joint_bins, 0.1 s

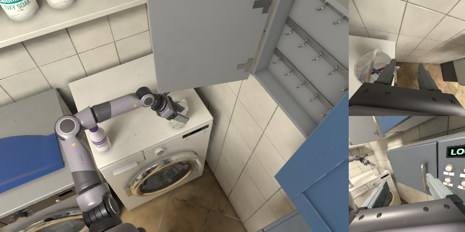R joints -3 31 67 138 -64 87 -16, 289 -336 264, 71 70 -7, 70 -72 -5, 94. L joints 15 106 -18 94 -56 47 -14, 471 513 175, 64 -23 -73, -16 -97 16, 54. Torso joints 330. Camera 193 -30 1136, 21 49 -85, 90 -43 -2

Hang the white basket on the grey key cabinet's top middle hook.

128 128 128 128 128 128 128 255 138 126 109 142 134 105 123 162 128
